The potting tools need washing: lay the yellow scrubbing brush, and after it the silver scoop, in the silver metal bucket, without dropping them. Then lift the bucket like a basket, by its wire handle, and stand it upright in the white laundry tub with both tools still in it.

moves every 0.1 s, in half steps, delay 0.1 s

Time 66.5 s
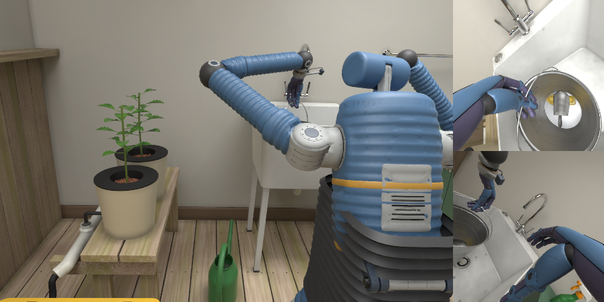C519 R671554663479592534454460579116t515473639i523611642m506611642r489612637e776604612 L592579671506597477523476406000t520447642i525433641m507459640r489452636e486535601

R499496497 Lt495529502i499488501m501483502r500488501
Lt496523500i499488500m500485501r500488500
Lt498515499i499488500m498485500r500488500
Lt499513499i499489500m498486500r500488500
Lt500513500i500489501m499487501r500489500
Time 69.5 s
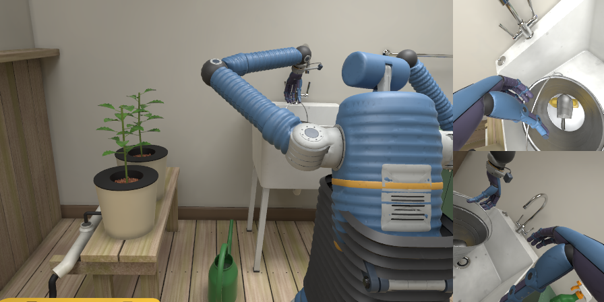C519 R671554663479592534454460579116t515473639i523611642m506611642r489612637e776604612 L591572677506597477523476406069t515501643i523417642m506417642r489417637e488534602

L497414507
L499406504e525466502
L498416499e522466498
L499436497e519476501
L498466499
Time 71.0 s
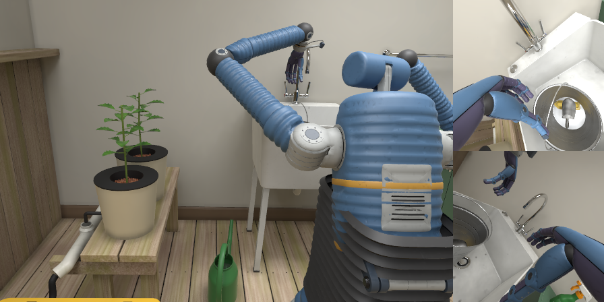C519 R671554663479592534454460579116t515473639i523611642m506611642r489612637e776604612 L591548678506597477523476406068t515501643i523417642m506417642r489417637e494523600

hold
hold
hold
hold
hold
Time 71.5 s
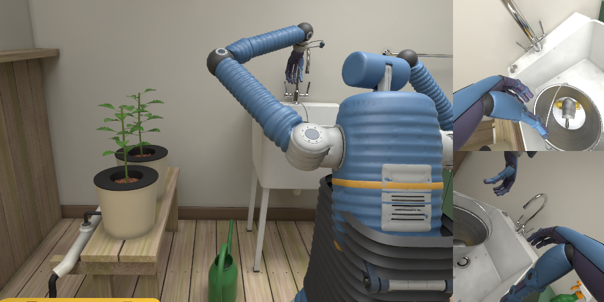C519 R671554663479592534454460579116t515473639i523611642m506611642r489612637e776604612 L591548678506597477523476406068t515501643i523417642m506417642r489417637e494523600

hold
hold
hold
hold
hold
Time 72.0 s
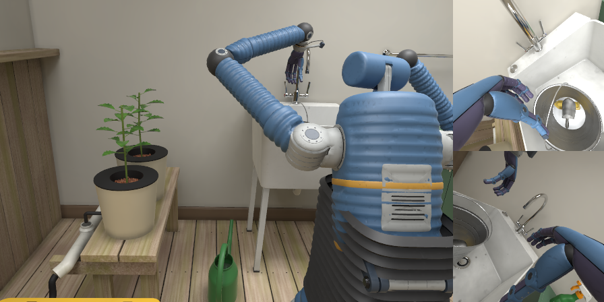C519 R671554663479592534454460579116t515473639i523611642m506611642r489612637e776604612 L591548678506597477523476406068t515501643i523417642m506417642r489417637e494523600

hold
hold
hold
hold
hold
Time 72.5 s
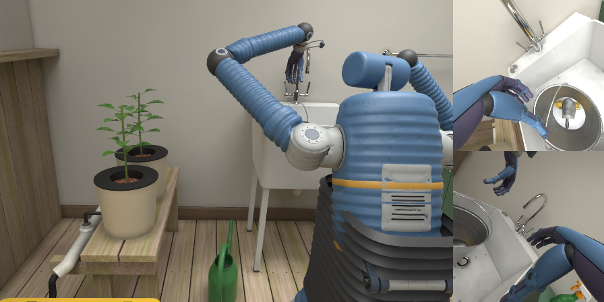C519 R671554663479592534454460579116t515473639i523611642m506611642r489612637e776604612 L591548678506597477523476406068t515501643i523417642m506417642r489417637e494523600

done
